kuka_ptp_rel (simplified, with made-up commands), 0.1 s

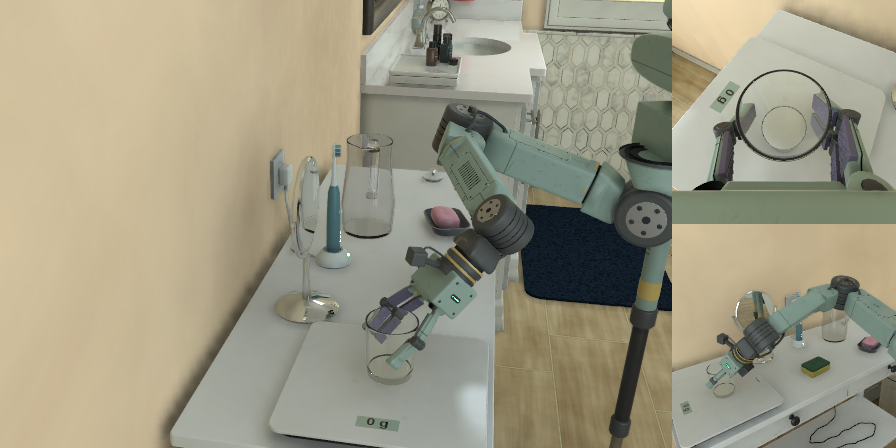R joints 32 107 -87 121 -119 78 87, 749 234 83, 70 11 -71, 16 -99 0, 75. Torso joints 563. Camera 967 1207 705, -13 -91 -40, -99 13 1

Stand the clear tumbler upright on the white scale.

PTP_REL {A1 -0.09, A2 -0.16, A3 -0.26, A4 0.06, A5 -0.30, A6 -0.02, A7 0.19}
GRIP(60.8)
